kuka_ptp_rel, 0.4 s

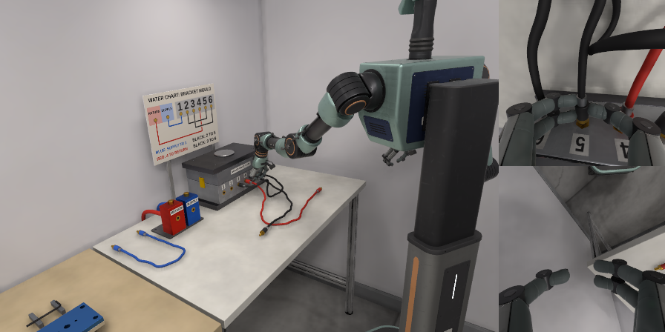R joints -17 7 137 4 -99 -86, 382 -259 144, 37 -3 -93, 1 100 -3, 30, tips 0 -24 129, 12 23 130, -12 23 131. L joints 44 4 43 0 -68 -63, 702 293 64, 32 6 -94, -48 87 -10, 12, tips 0 15 129, 12 -13 131, -12 -14 130. Torso joints 853. Base. Camera -749 845 689, 89 -32 -34, -36 -93 -6

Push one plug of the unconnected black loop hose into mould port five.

R: PTP_REL {A1 0.56, A2 -0.57, A3 -0.50, A4 -0.45, A5 -0.23, A6 -0.48}
R: GRIP(30.5)
L: PTP_REL {A1 6.40, A2 0.49, A3 -12.00, A4 0.26, A5 5.47, A6 -0.85}
L: GRIP(0.0)
L: SET_index({index_x 0.0, index_y 0.8, index_z -1.8})
SET_base({forward -0.3, left -0.2, turn_left 0.00})
